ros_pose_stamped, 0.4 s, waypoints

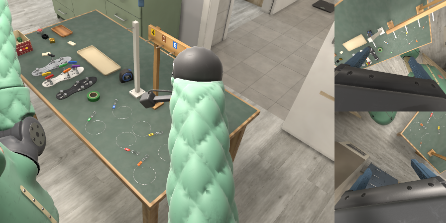R 543 11 493, 0 0 -100, 0 100 0, 110. L 480 653 555, 0 0 -100, 0 -100 0, 110. Camera 429 -377 1006, 12 70 -71, 99 -12 5
right_pose: {position: {x: 0.5432, y: 0.0114, z: 0.4933}, orientation: {x: -0.001, y: -1.000, z: 0.000, w: 0.000}}
right_gripper: {position: 0.1100}
left_pose: {position: {x: 0.4802, y: 0.6529, z: 0.5548}, orientation: {x: 1.000, y: 0.000, z: 0.000, w: 0.001}}
left_gripper: {position: 0.1100}

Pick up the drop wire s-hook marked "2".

left_pose: {position: {x: 0.4775, y: 0.6472, z: 0.5488}, orientation: {x: 1.000, y: 0.000, z: 0.000, w: 0.001}}
left_gripper: {position: 0.1020}
